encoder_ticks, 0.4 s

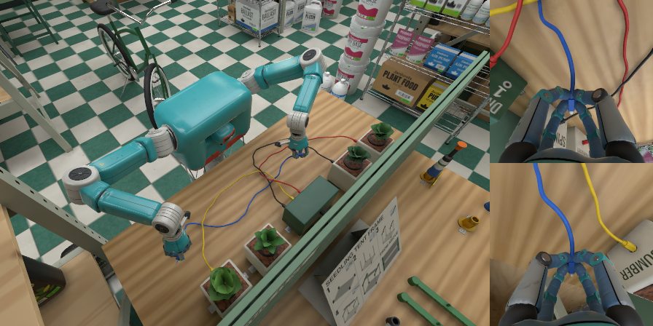R joints 120 99 -113 111 99 -83 49, 412 -475 936, 7 -15 -99, 94 -31 11, 12, tips 0 -11 122, 11 0 122, 0 15 124, -14 0 124. L joints 120 52 -100 106 109 -78 82, 452 157 935, 10 12 -99, -98 -16 -12, 12, tips 0 11 122, 11 0 122, 0 -14 123, -14 0 123. Torso joints 324. Base. Camera 770 -479 1791, -43 41 -80, 72 69 -3
3413,3176,765,3314,3178,1100,2604,12,0,-11,122,11,0,122,0,15,124,-14,0,124,3410,2642,912,3257,3285,1164,2978,12,0,11,122,11,0,122,0,-14,123,-14,0,123,324,0,0,2048

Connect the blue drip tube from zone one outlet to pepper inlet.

3416,3075,800,3389,3196,1156,2526,0,0,12,106,-20,0,97,0,-20,96,21,0,96,3388,2596,951,3234,3247,1175,2781,0,0,-8,109,-16,0,101,0,16,101,15,0,101,324,0,0,2048
